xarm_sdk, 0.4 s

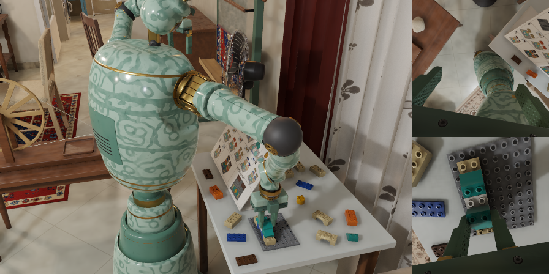R 205 -424 62, 0 0 -100, 89 -46 0, 30. L 350 223 488, 1 1 -100, 1 -100 -1, 110. Base. Camera -568 -1041 932, 56 67 -49, 76 -64 -1
right.set_servo_cartesian([204.6, -423.9, 61.8, -179.7, 0.1, 62.8])
right.set_gripper_position(235)
left.set_servo_cartesian([350.1, 222.7, 488.0, -179.5, -0.4, 0.3])
left.set_gripper_position(850)
base.move(0.0, 0.0, 0.0)

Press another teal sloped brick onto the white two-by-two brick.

right.set_servo_cartesian([204.3, -424.5, 62.3, -179.6, 0.0, 62.8])
right.set_gripper_position(328)
left.set_servo_cartesian([351.1, 221.1, 488.1, -179.4, -0.3, 0.3])
